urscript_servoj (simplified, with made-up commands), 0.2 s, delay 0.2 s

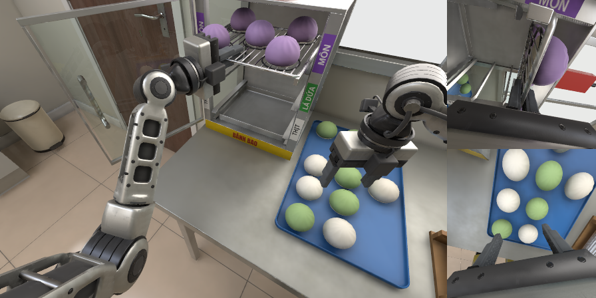R joints 53 62 -53 123 -102 102 55, 360 -259 135, 0 0 -100, 0 -100 0, 79. L joints 30 -8 -13 101 44 -49 58, 580 -30 310, 69 -72 4, -3 2 100, 5. Torso joints 398. Base. Head 0 47. Camera 120 0 490, 68 0 -73, 0 -100 0
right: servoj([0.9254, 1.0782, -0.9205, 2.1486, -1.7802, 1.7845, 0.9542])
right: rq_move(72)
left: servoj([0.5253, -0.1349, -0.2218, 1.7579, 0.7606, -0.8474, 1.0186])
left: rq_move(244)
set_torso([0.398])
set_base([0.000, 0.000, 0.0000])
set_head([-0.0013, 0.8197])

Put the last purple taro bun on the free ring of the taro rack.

right: servoj([0.9247, 1.0795, -0.9200, 2.1509, -1.7795, 1.7838, 0.9554])
left: servoj([0.7106, -0.1889, -0.2372, 1.4141, 0.8420, -0.6982, 0.8969])
left: rq_move(255)
set_head([-0.0037, 0.8191])
